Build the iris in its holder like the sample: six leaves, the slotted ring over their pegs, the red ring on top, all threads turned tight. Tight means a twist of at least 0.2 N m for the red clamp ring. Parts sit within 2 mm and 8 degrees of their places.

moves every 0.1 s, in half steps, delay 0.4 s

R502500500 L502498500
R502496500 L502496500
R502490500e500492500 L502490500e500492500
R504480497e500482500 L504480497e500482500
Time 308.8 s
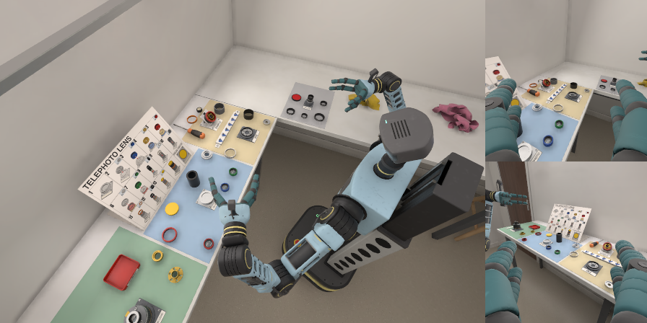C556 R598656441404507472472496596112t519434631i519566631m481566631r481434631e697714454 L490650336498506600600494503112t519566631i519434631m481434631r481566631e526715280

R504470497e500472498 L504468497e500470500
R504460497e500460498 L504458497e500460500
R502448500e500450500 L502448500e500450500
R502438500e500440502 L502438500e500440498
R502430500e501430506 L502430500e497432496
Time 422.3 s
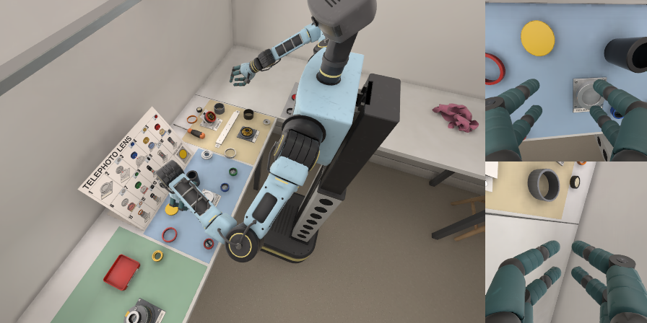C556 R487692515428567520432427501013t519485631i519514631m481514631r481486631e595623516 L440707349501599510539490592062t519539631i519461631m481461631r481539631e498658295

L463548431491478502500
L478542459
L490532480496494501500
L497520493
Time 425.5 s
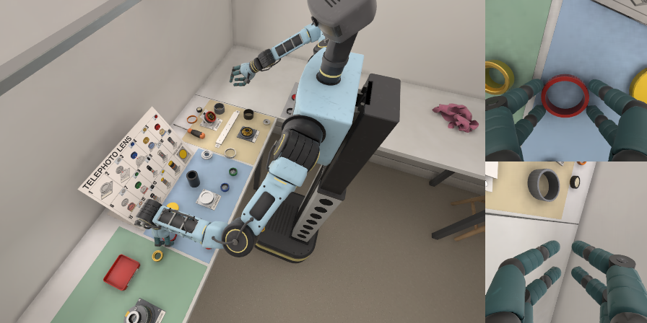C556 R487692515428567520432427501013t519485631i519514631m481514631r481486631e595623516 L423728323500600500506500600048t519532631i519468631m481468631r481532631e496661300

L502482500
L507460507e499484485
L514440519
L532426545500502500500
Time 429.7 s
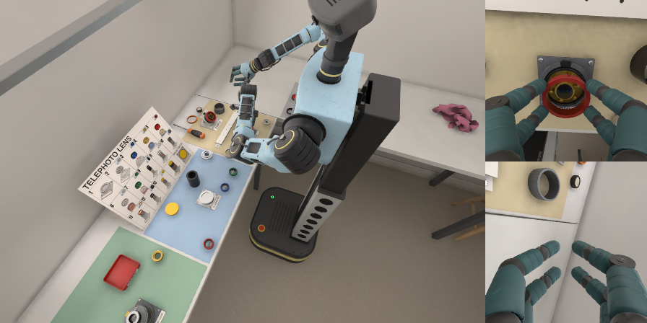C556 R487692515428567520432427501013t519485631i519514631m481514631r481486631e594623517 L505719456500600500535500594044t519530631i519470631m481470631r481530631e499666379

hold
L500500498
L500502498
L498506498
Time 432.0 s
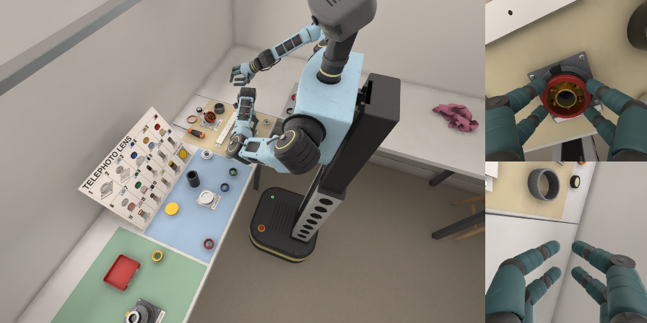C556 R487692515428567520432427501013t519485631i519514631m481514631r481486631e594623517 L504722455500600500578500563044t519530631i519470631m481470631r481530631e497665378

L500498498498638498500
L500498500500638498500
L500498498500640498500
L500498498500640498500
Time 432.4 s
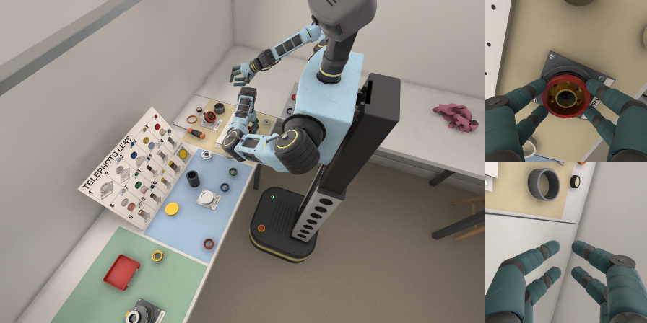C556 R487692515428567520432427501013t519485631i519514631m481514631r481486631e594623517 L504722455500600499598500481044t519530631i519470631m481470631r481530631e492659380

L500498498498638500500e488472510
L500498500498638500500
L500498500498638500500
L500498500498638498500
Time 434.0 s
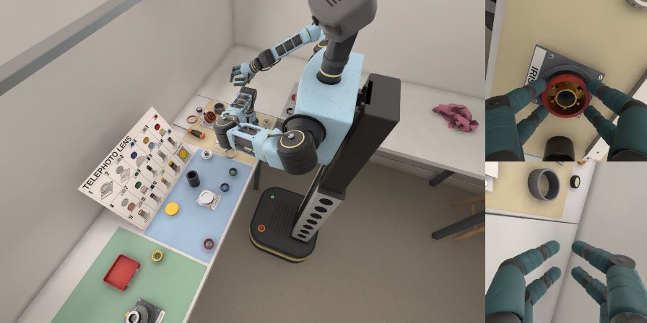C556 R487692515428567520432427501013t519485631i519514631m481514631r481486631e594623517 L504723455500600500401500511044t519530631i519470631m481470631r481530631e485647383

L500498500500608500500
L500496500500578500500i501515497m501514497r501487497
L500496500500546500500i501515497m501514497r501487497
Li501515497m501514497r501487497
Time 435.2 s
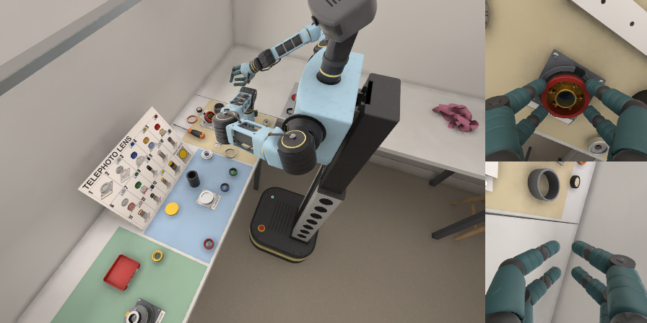C556 R487692515428567520432427501013t519485631i519514631m481514631r481486631e595623517 L504723455500600500488500599044t519530631i519469631m481469631r481530631e485643385

L500498498500488500500t500507500i500495500m500494500r500507500
L500498498500472500500i500495500m500495500
L501498496500442500500i500497500r500504500e502500502
L501498496502410502500i500499500m500499500
L501498496502382502500
L502500498502368500500
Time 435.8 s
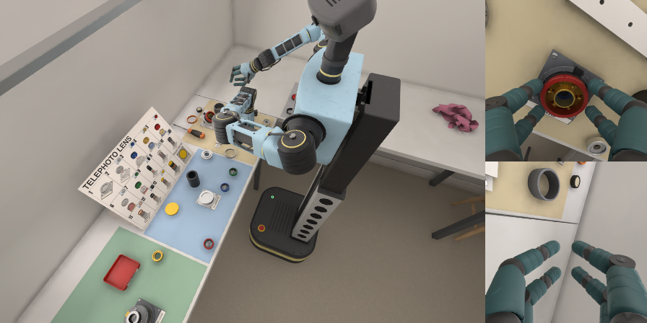C556 R487692515428567520432427501013t519485631i519514631m481514631r481486631e595623517 L504723455500600500487500599053t519534631i519465631m481465631r481534631e485643385

L502500498502360500500
L502500498502358500500e506512499
L501498496500358500500
L501498496500358500500
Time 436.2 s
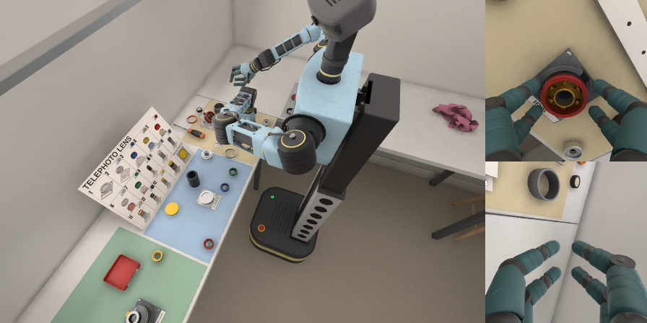C556 R487692515428567520432427501013t519485631i519514631m481514631r481486631e595623517 L504722455500600500446499584059t519538631i519462631m481462631r481537631e485643384

L501498496502358500500
L501500496502358502500
L502498498502358502500e509516498
L502500498500358500500
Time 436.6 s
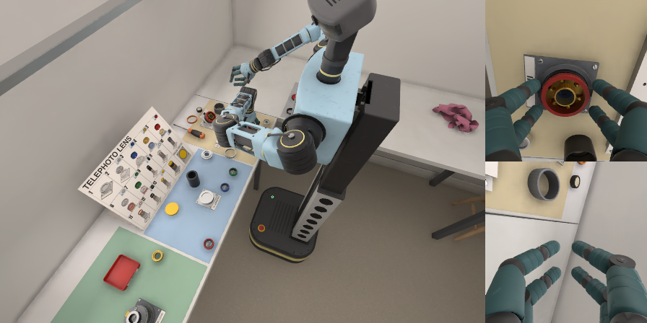C556 R487692515428567520432427501013t519485631i519514631m481514631r481486631e595623517 L504722455500600500402500521059t519538631i519462631m481462631r481537631e485646384

L502498498502358500500
L501500496502360500500
L501498496502360502500e509518496
L501500496502358502500
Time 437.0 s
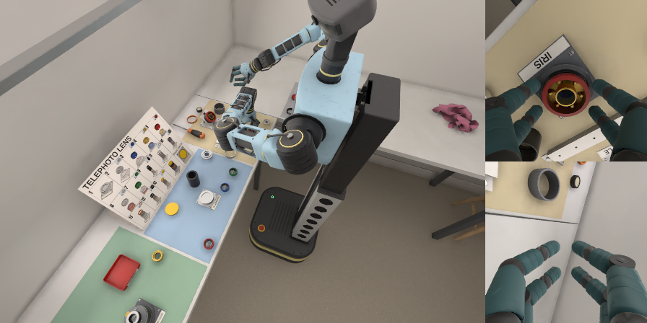C556 R487692515428567520432427501013t519485631i519514631m481514631r481486631e594623517 L504722455499600500418499443059t519538631i519462631m481462631r481537631e486649382

L501500496502358502500
L500500498502358500500
L501498496502358500500e513522497
L501498496502358500500
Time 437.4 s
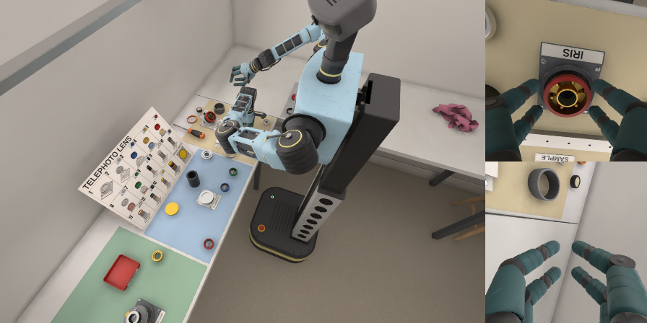C556 R487692515428567520432427501013t519485631i519514631m481514631r481486631e594623517 L504722455500600500483500401059t519538631i519462631m481462631r481537631e488652381

L503498496502358502500
L501500496502358502500
L502500498502358502500e519522498
L501500496502358502500
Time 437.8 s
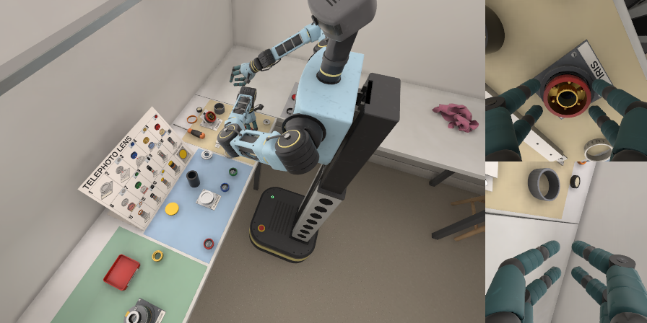C556 R487692515428567520432427501013t519485631i519514631m481514631r481486631e594623517 L504722455500600500560500420059t519538631i519462631m481462631r481537631e490656380

L502498498502360502500
L501498496500360502500
L503500496500376500500
L503500496500400500500
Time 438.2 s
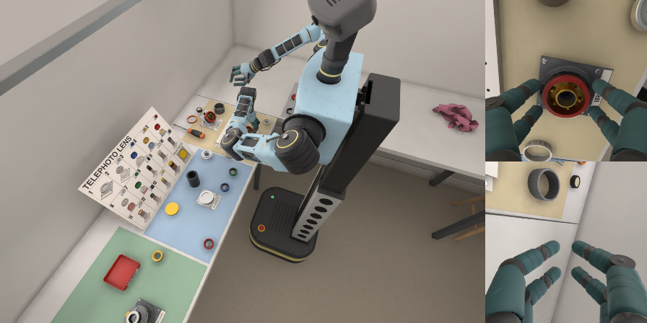C556 R487692515428567520432427501013t519485631i519514631m481514631r481486631e594623517 L504722455500600500599500488059t519538631i519462631m481462631r481537631e493660379

L503500496502434502500e510508500
L500498498502464502500
L500498498
hold
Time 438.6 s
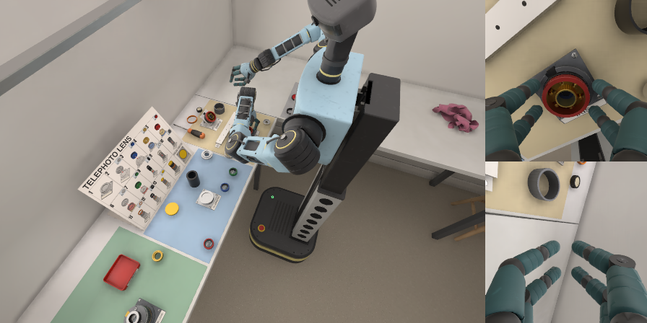C556 R487692515428567520432427501013t519485631i519514631m481514631r481486631e595623517 L504722455501600500574500567059t519538631i519462631m481462631r481537631e497665378

hold
L500500498500500500500
hold
hold
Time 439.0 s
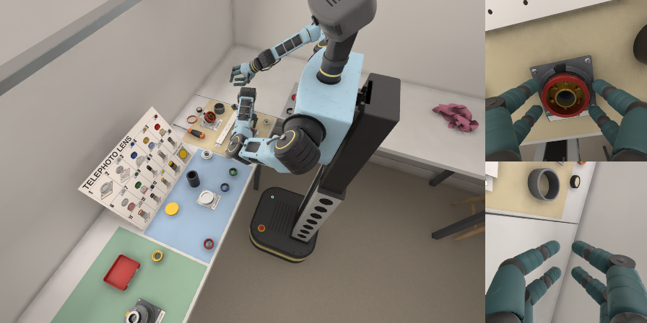C556 R487692515428567520432427501013t519485631i519514631m481514631r481486631e594623517 L504722455500600500557500582059t519538631i519462631m481462631r481537631e498665378

Lt500494500i500506500m500506500r500494500
L503500496t500498500i500502500m500502500r500498500
L503502496t500495500i500508499m500508499r500492499
L503502496500504500500t500495500i500505500m500505500r500495500
L500502498500518500500i500505500m500505500r500495500
L500500498500540500500t500495500i500499500m500499500r500500501
L500500498500576500500t500498499i500505499m500505499r500495499
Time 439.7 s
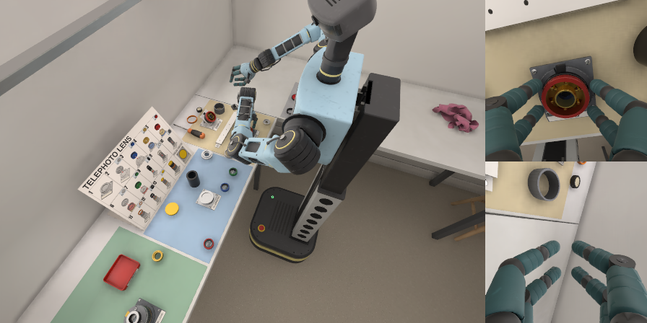C556 R487692515428567520432427501013t519485631i519514631m481514631r481486631e594623517 L504722455500600500557500582053t519534631i519465631m481465631r481535631e498665378

L500500498500608500500t500495499i500512498m500511498r500489498
L500498498498628498500t499492498i500518496m500518496r500484496
L500498498498638498500e476470509
L500498498498642498500t500492499m500515497
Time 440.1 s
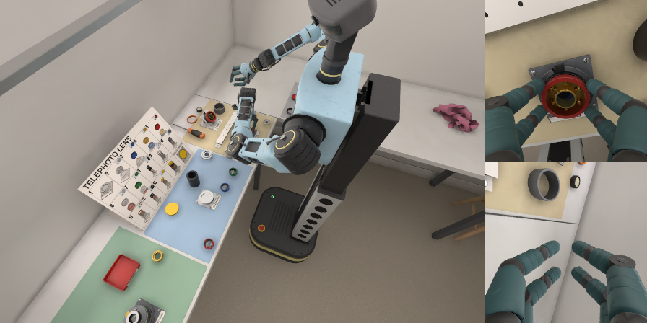C556 R487692515428567520432427501013t519485631i519514631m481514631r481486631e594623517 L504723455500600500564500577047t519531631i519467631m481468631r481531631e497665379

L500498500500642498500i500515497
L500498498500642498500
L500498500500642498500
L500498500498644498500e483470511
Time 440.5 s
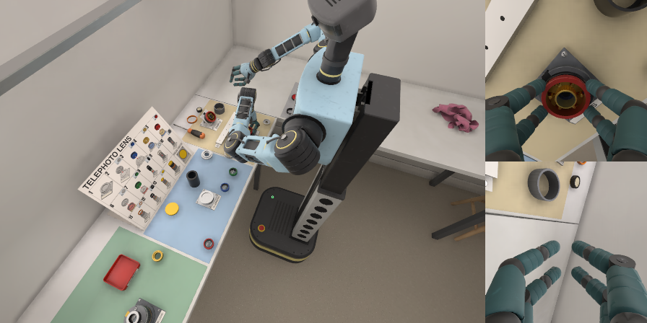C556 R487692515428567520432427501013t519485631i519514631m481514631r481486631e594623517 L504723455500600499599500512044t519530630i519469631m481470631r481530631e493661379

L500498500498644498500
L500498498498644500500
L500498498500642500500
L500498498500642498500
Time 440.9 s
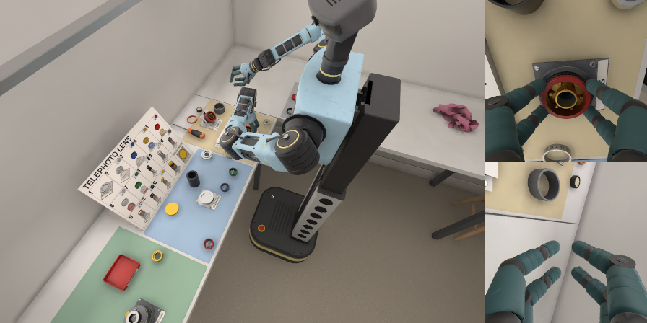C556 R487692515428567520432427501013t519485631i519514631m481514631r481486631e594623517 L504723455500600500583500445044t519530631i519470631m481470631r481530631e491658380

L500498498498642498500e490474510
L500498500498642500500
L500498500498644500500
L500498500498644500500
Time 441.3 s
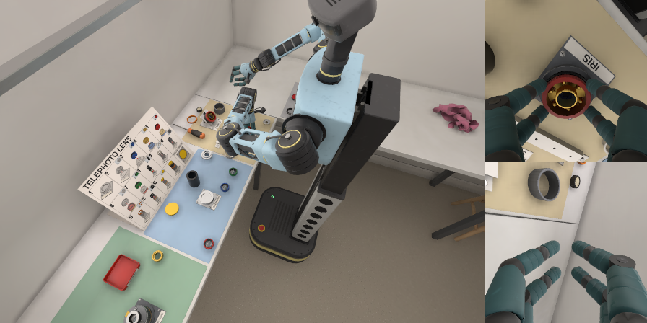C556 R487692515428567520432427501013t519485631i519514631m481514631r481486631e595623517 L504723455499600500517500401044t519530631i519470631m481470631r481530631e488654381

L500498500500644498500
L500498500500642498500
L500498500500642500500e494478509
L500498500500642500500
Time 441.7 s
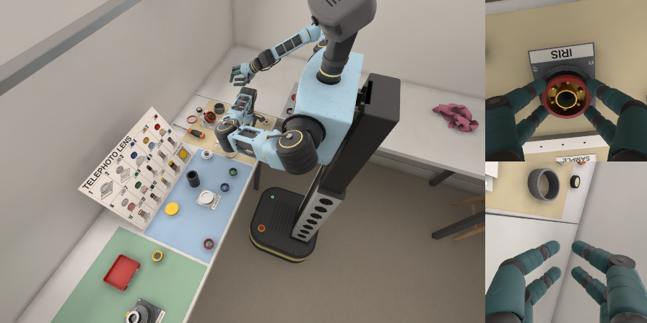C556 R487692515428567520432427501013t519485631i519514631m481514631r481486631e595623517 L504723455499600500440499420044t519530631i519470631m481470631r481530631e487650382

L500498500500644500500
L500498500500644500500
L500498500500644500500
L500498500500642500500e500482510
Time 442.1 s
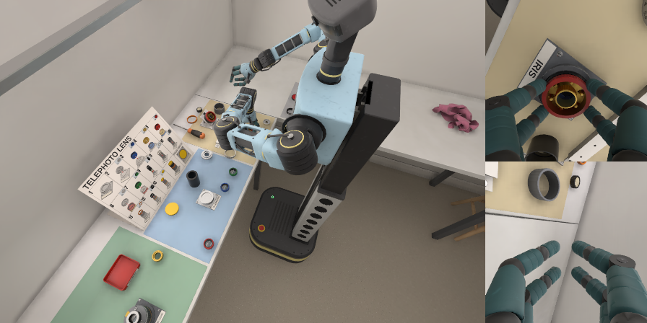C556 R487692515428567520432427501013t519485631i519514631m481514631r481486631e595624517 L504723455500600500400500498044t519530631i519470631m481470631r481530631e485646383

L500498500500634500500
L500498500500612500500
L500498500500582500500
L500498500500550500500
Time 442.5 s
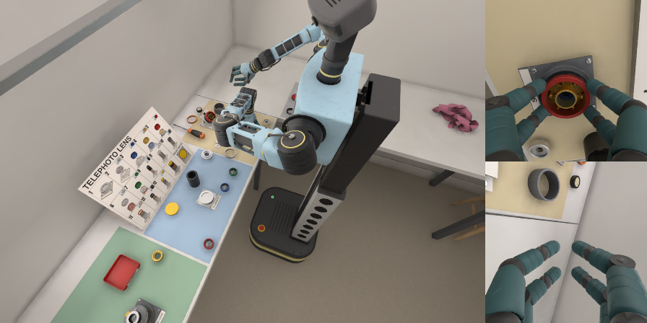C556 R487692515428567520432427501013t519485631i519514631m481514631r481486631e595624517 L504723455500600500430500572044t519530631i519470631m481470631r481530631e485644384

hold
hold
hold
hold
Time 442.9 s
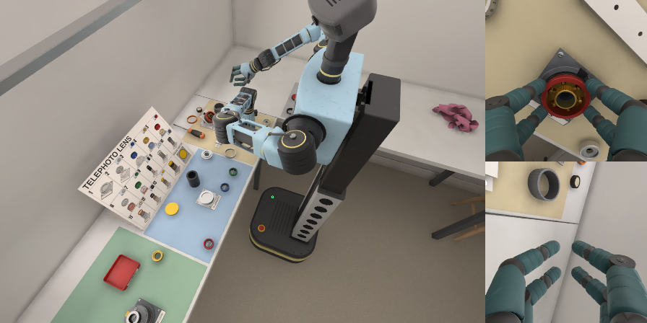C556 R487692515428567520432427501013t519485631i519514631m481514631r481486631e594623517 L504723455500600500484500599044t519529631i519469631m481470631r481530631e485642385

Lt499494499i500511498m500511498r500489498
Lt500498500i500504500m500504500r500496500
Lt500501500i500499500m500499500r500501500
L500498500502496500500t500503500i500497500m500497500r500503500
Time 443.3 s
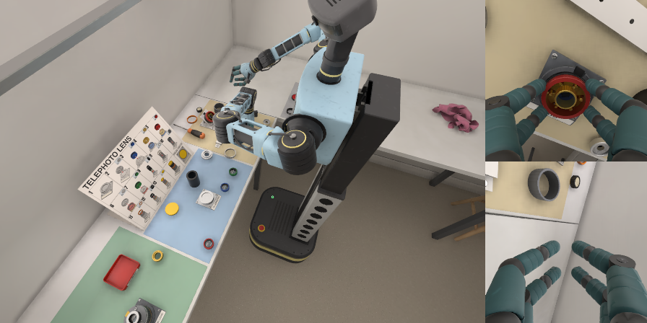C556 R487692515428567520432427501013t519485631i519514631m481514631r481486631e594623517 L504723455500600499491501600044t519529631i519469631m481470631r481530631e485642385

L500498500502480500500t500505500i500496500m500496500r500505500
L500498498502458500500t500507500i500495500m500494500r500507500
L501498496502424500500i500495500m500495500r500505500
L503498496502394500500t499503500i500498500m500497500e500504498
L503498496500372500500m500499500
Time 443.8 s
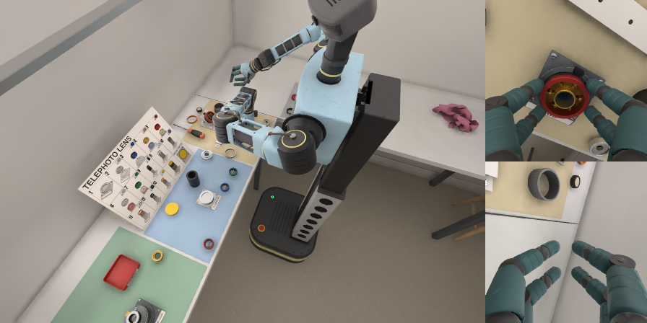C556 R487692515428567520432427501013t519485631i519514631m481514631r481486631e594623517 L504723455500600500490500599049t519532631i519466631m481466631r481532631e485642385

L500498498500362502500m500501500
L500498498500358502500
L500498498502358502500
L501498496502358500500
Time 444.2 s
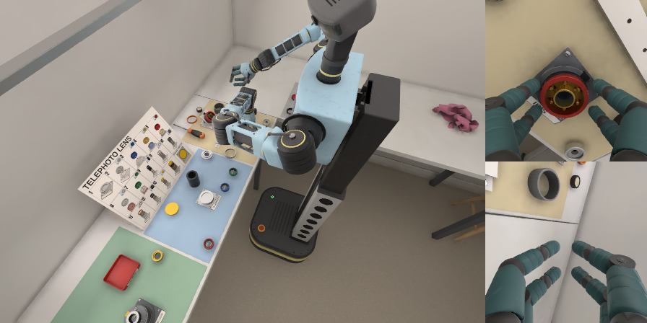C556 R487692515428567520432427501013t519485631i519514631m481514631r481486631e595623517 L504723455500600501448499586059t519537631i519462631m481461631r481537631e485643384

L501500496502358500500e505514497
L503500496502356500500
L500498498502356502500
L502498498502356500500
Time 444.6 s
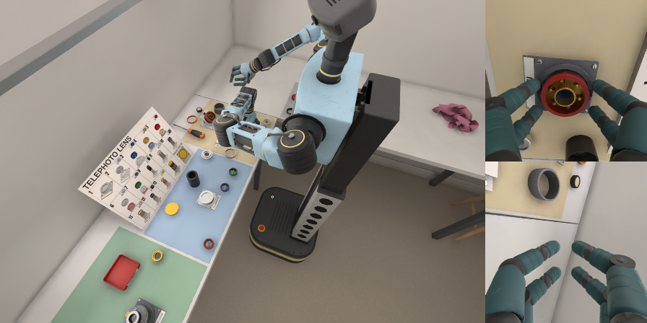C556 R487692515428567520432427501013t519485631i519514631m481514631r481486631e595623517 L504723455499600500403499523059t518537631i519462631m481462631r481537631e485645384

L500498498502358500500
L501498496502358500500e507518495
L501500496500358500500
L501500496500358502500
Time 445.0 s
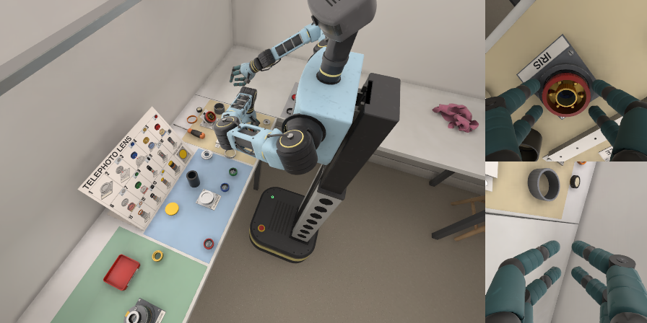C556 R487692515428567520432427501013t519485631i519514631m481514631r481486631e595623517 L504723455499600500417499445059t518537631i519462631m481462631r481537631e486648383

L503500496502358502500
L503498496502358502500
L503498496502356502500e511520494
L501498496502356500500
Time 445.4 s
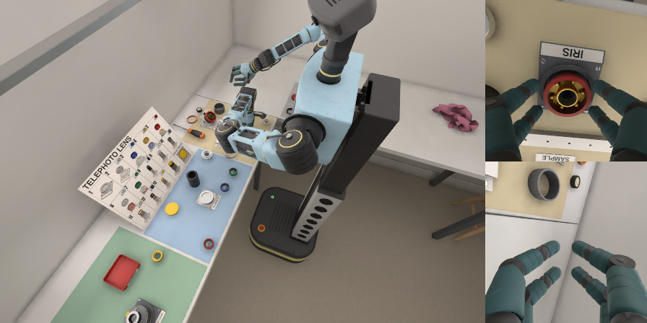C556 R487692515428567520432427501013t519485631i519514631m481514631r481486631e595623517 L504723455500600499493499400059t518537631i519462631m481462631r481537631e488652382

L500498498502358502500
L500498498502358502500
L501500496502358502500e519522496
L501500496502358502500
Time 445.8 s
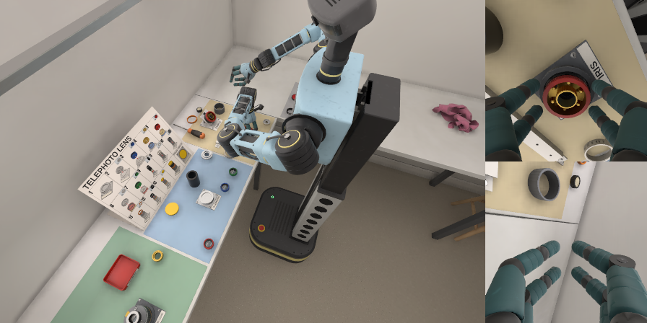C556 R487692515428567520432427501013t519485631i519514631m481514631r481486631e595623517 L504723455500600499560500420059t518537631i519462631m481462631r481537631e489655381

L503500496502364502500
L503498496502386502500
L501498496502414502500
L500498498500448500500
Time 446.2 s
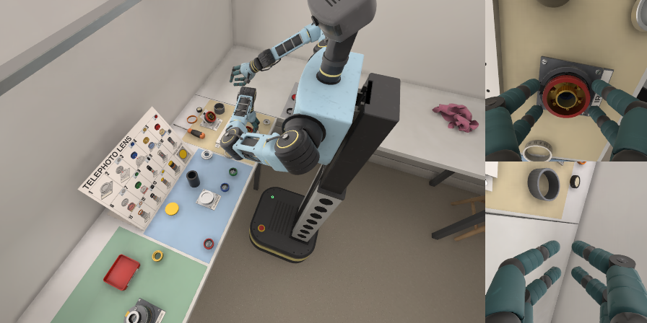C556 R487692515428567520432427501013t519485631i519514631m481514631r481486631e594623517 L504722455500600500600500498059t518537631i519462631m481462631r481537631e493660379

hold
L500498498500492500500
hold
hold
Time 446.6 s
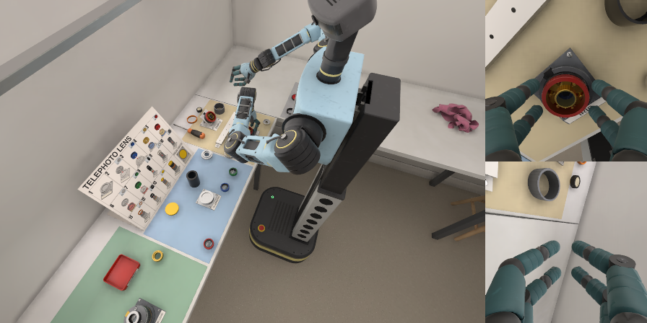C556 R487692515428567520432427501013t519485631i519514631m481514631r481486631e594623517 L504722455500600500588500548059t518537631i519462631m481462631r481537631e495663379

hold
L502500498t500489500i500512500m500511500r500489500
L502502498t500497500i500505500m500505500r500495500
Lt500497500
L501502496500502500500t500499500i500502500m500501500r500499500
